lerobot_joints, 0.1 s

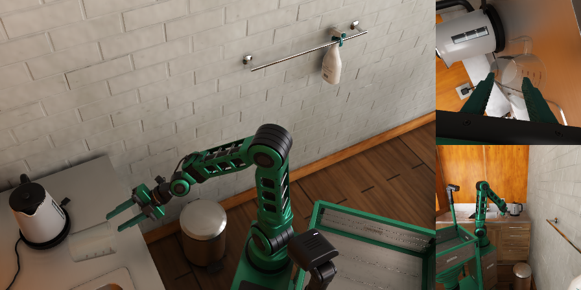R joints 35 2 30 139 -38 -13 83, 788 105 111, 71 54 -46, -60 11 -79, 53. Camera 223 696 1442, 20 -60 -77, -95 -32 1
{"j1.pos": 35.4, "j2.pos": 1.8, "j3.pos": 29.9, "j4.pos": 139.0, "j5.pos": -37.6, "j6.pos": -12.7, "j7.pos": 83.5, "grip.pos": 42}

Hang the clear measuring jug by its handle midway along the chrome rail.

{"j1.pos": 34.5, "j2.pos": 9.4, "j3.pos": 31.0, "j4.pos": 140.5, "j5.pos": -41.1, "j6.pos": -25.0, "j7.pos": 76.0, "grip.pos": 42}
